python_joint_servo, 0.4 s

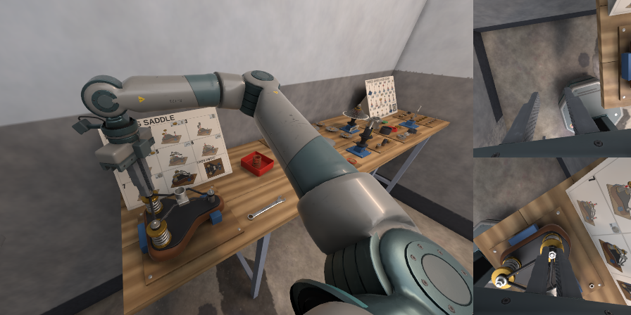R joints 106 25 -90 104 -74 93 -143, 554 -67 137, 0 0 -100, 68 -74 0, 12. L joints 110 44 -87 110 109 -101 61, 534 218 184, 0 0 -100, -14 -99 0, 44. Torso joints 574. Base. Head -38 35. Camera 125 -54 487, 64 -51 -57, -62 -79 0
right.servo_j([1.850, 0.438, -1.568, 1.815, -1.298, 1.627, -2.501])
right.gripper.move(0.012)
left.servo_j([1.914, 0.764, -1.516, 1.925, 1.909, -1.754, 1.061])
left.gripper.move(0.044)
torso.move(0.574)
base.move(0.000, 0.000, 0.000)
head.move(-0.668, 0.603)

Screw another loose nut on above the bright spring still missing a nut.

right.servo_j([1.890, 0.436, -1.623, 1.815, -1.270, 1.583, -2.005])
right.gripper.move(0.000)
head.move(-0.667, 0.603)
